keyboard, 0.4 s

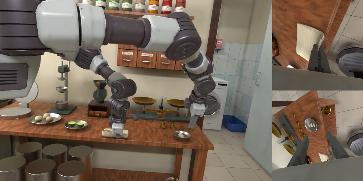R 267 303 856, 1 88 48, -2 48 -88, 57. L -54 429 913, 0 87 50, -1 50 -87, 5. Camera 438, 2 20 98, 100 -8 0

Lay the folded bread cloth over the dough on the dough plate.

L> a10 r60 w9 e1 x1
